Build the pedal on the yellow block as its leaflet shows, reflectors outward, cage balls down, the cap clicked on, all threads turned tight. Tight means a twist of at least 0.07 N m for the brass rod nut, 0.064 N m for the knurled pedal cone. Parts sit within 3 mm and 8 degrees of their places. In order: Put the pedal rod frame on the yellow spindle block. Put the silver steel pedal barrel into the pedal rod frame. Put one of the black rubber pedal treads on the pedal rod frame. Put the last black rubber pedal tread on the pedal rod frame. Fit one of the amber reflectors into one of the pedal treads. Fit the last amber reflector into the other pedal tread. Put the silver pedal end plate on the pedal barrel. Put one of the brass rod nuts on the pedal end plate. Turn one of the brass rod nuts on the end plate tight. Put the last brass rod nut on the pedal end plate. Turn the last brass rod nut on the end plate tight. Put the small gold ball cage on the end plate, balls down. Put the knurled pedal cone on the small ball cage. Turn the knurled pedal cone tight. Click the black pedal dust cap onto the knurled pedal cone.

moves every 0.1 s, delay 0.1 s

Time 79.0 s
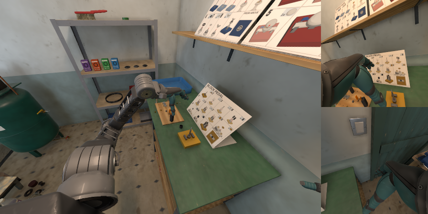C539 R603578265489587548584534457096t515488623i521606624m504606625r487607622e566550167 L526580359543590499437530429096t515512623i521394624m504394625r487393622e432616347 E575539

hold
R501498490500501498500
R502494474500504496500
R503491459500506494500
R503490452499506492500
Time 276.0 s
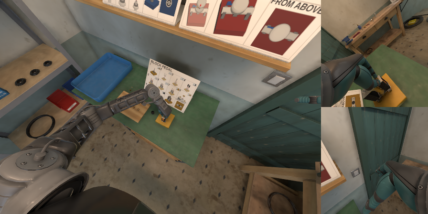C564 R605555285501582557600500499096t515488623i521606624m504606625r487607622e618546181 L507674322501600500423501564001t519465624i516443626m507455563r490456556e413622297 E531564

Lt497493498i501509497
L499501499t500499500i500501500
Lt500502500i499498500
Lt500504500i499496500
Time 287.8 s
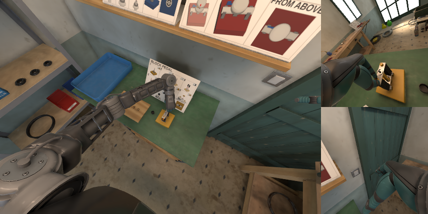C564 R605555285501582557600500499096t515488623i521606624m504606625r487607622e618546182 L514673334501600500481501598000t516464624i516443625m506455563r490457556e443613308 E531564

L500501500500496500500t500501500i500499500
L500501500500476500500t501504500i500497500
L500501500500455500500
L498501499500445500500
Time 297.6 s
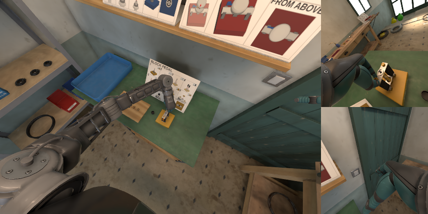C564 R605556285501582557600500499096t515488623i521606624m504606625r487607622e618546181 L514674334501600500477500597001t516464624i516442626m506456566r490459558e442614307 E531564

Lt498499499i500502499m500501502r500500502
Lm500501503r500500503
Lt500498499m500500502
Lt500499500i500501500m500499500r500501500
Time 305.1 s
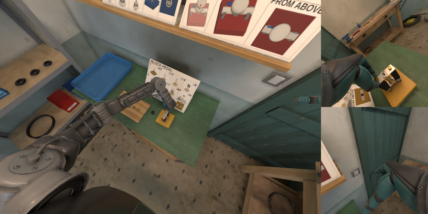C564 R605555285500582557600500499096t515488623i521606624m504606625r487607622e618546181 L514673334499600500412499548004t515466624i516440625m507455563r490457556e421623299 E531564

L500500500500447499500
L500500500501449499500
L501500500501455499500
L501500499501473498500m500500501
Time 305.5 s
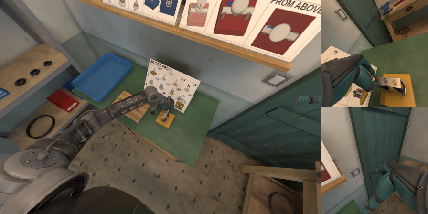C564 R605556285500582557600500499096t515488623i521606624m504606625r487607622e618546181 L514674334499600500403499475004t515466624i516440625m507455563r490457556e411628290 E531564

hold
hold
L500500500500500500500
hold
Lt500501500i500499500m499501511r500503510
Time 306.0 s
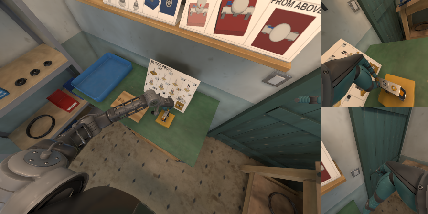C564 R605556285501582557600500499096t515488623i521606624m504606625r487607622e618546181 L514673334500600500406500467004t515467624i516440625m507455564r490457556e410629288 E531564

Lt500496499i500503499m500501510r500502509
L500501500500501501500t501491498i501507498m500501504r500501504
Lt501489497i501509497m500500497r500500497
L500500500500506500500r500500497
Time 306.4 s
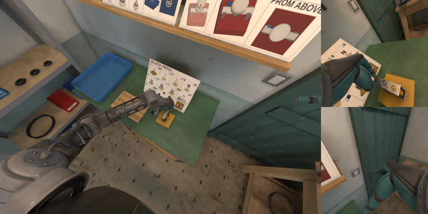C564 R605555285501582557600500499096t515488623i521606624m504606625r487607622e618546181 L514674334499600500405499468001t515465624i516442624m506457571r490460562e410629288 E531564

L500500500500523500500m500500497r500500497
L500500501500541500500t501493498i501506498m500500497r500500497
L500500502500550500500t501494499i501505499m500500497
L501500500499553500500t500493498i501507498m500500497r500499497
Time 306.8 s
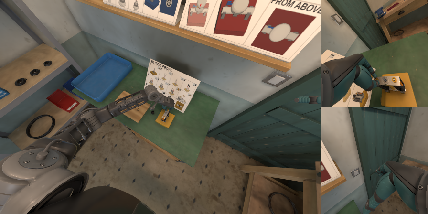C564 R605556285501582557600500499096t515488623i521606624m504606625r487607622e618546181 L514674334499600501400499510000t516464623i516442624m506456567r490460559e411625294 E531564

L501500500499555500500t499492498i501508498m500500497
L500500500499556500500t499492497
L500499499500557501500t499491497i501509497m500499498r500499499
L501499499500556501500e553476517
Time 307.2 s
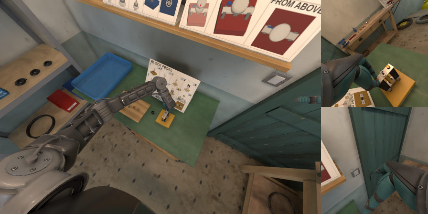C564 R605556285501582557600500499096t515488623i521606624m504606625r487607622e618546181 L514673334501600501449500586000t516464624i516442625m507456564r490458557e433616306 E531564

L501499500499538501500
L500499500499516501500
hold
hold
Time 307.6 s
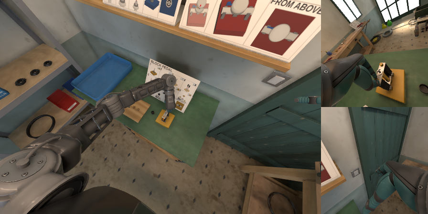C564 R605556285501582557600500499096t515488623i521606624m504606625r487607622e618546181 L514674334500600499481501598000t516464624i516443625m507455563r490458556e442612309 E531564

Lt499492498i501508498r500499500
L500500500500495500500t500497499i501503499
L500500500501476500500t500501500i500499500r500501500
L500501500501455500500t500502500i500498500r500501500
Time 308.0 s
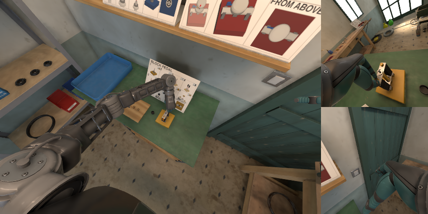C564 R605556285501582557600500499096t515488623i521606624m504606625r487607622e618546181 L514674334500600500466500594002t516465624i516442625m507455563r490457556e438614308 E531564

L499501500500445500500
L499501500500444499500
L500500500500445499500e451511482
L500500500500446499500e463517474
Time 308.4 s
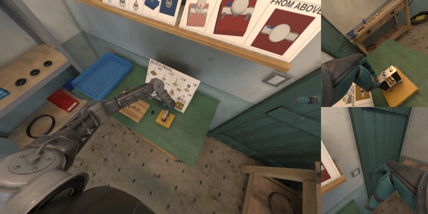C564 R605556285500582557600500499096t515488623i521606624m504606625r487607622e618546181 L514674334499600500408499539004t515466624i516440625m507455563r490458556e417620301 E531564

L501499500501447499500t500501500m500500502r500501503e479529462
L501500499501448499500i499499500r500501504
L500500500501463499500e495518474
L500499502501485499500m500500502r500500502
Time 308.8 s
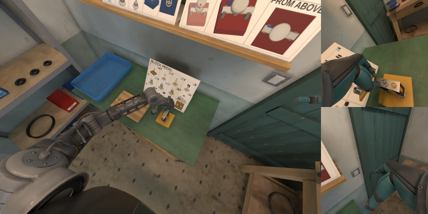C564 R605555285500582557600500499096t515488623i521606624m504606625r487607622e618546182 L514673334500600500405500470005t515467624i515439625m507455565r490459560e411630288 E531564

Lt500501500i500499500m500499504r500500504
Lm500501506r500501504
L500500500500500500500t500499500i500501500m499501508r500501505
L500500500t500498500i500502500m499501505
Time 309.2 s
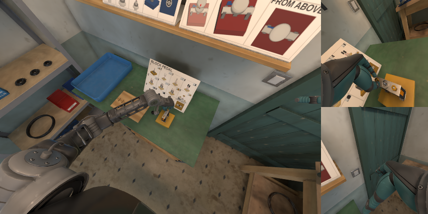C564 R605555285501582557600500499096t515488623i521606624m504606625r487607622e618546181 L514673334500600500405500468006t515468624i516438625m506456571r490460564e411630287 E531564

Lt500500501i500500501m500500503
L500501499500501500500t500499500i500501500
L500501499500502500500t500493498i501507498m500500499r500499499
L500501500500516501500t501488496i502512496m500500497r500500497
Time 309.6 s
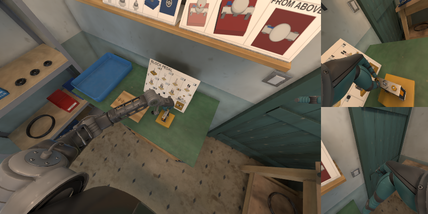C564 R605555285501582557600500499096t515488623i521606624m504606625r487607622e618546181 L514674334500600500405500469003t515466624i516441625m506456574r490460566e411630287 E531564

L500500501500537501500t501489497
L499499502500549500500m500500497r500500497
L500499502500553499500m500500497r500500497e527486525
L501499502500555500500t499491497m500500497r500500497
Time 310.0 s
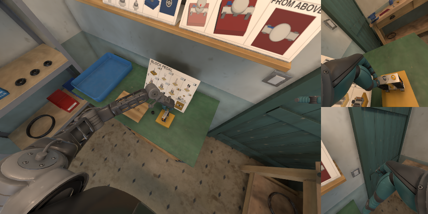C564 R605556285501582557600500499096t515488623i521606624m504606625r487607622e618546182 L514674334499600501406499533000t517464624i516443625m506456570r490460562e417624297 E531564

L502499501500556500500m500500497r500500497
L501498501499557500500
L501498501499557500500t498491497m500500497r500499497
L502498501500545500500
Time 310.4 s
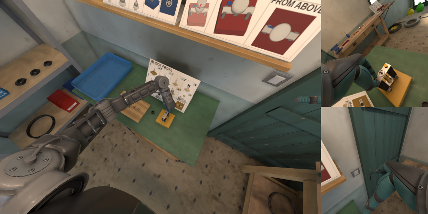C564 R605555285501582557600500499096t515488623i521606624m504606625r487607622e618546182 L514674333501600500462500593000t517464624i516443625m506456567r490459558e437616306 E531564

L502498501500522501500i501509497m500500497
L501498500500506501500m500500497r500499499
hold
hold
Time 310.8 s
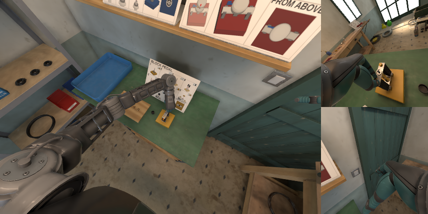C564 R605555285501582557600500499096t515488623i521606624m504606625r487607622e618546182 L514673333500600500481500598000t517464624i516443625m507456563r490458557e443613307 E531564

Lt499496499i501505499
L502499500500496500500t501500500i501500500m500500501
L502499500500476500500t500502500i500498500
L501500500501455500500
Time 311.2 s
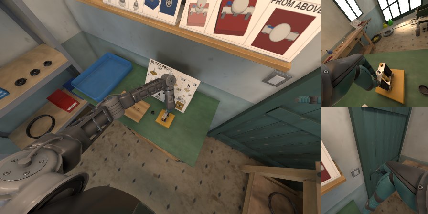C564 R605555285501582557600500499096t515488623i521606624m504606625r487607622e618546181 L514673333500600500466500594003t518466624i517441625m507456564r490458556e439615307 E531564

L499501500500445500500
L500501500500443499500
L500501501500444499500
L499501500500446499500
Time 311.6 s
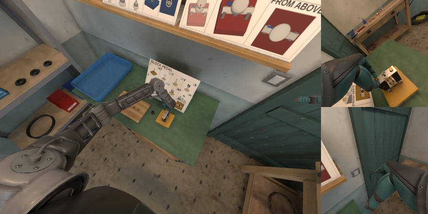C564 R605555285500582557600500499096t515488623i521606624m504606625r487607622e618546181 L514674334499600500408499538003t516467624i516440625m507456564r490458556e419623298 E531564

L499500500501448499500
L500500499501450499500
L501500500501464499500
L501500500501484499500m500500501r500501501
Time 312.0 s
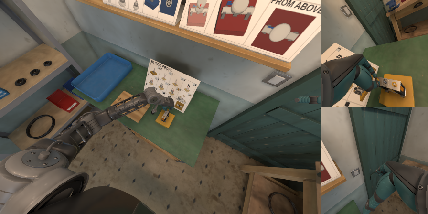C564 R605556285500582557600500499096t515488623i521606624m504606625r487607622e618546182 L514674334500600500404500471003t516466624i516440625m507456564r490458556e410629289 E531564

L500500501501496500500
hold
Lt498501500i499499500m500501503r500500503
Lt499499500i500501500m500500509r500501509
